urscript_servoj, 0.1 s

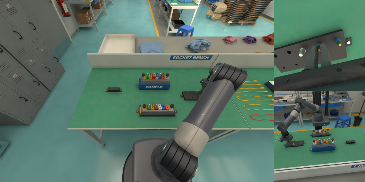R joints 39 66 45 0 69 -39, 547 -390 50, 0 0 -100, 0 -100 0, 8. Torso joints 494. Base. Head 0 52. Camera 17 152 713, 62 0 -78, 0 -100 0
servoj([0.6763, 1.1577, 0.7818, 0.0022, 1.2054, -0.6771])
rq_move(237)
set_torso([0.494])
set_base([0.000, 0.000, 0.0000])
set_head([0.0011, 0.9002])

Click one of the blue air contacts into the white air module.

servoj([0.6761, 1.1575, 0.7755, 0.0023, 1.2119, -0.6769])
rq_move(254)
set_base([0.000, 0.000, 0.0001])
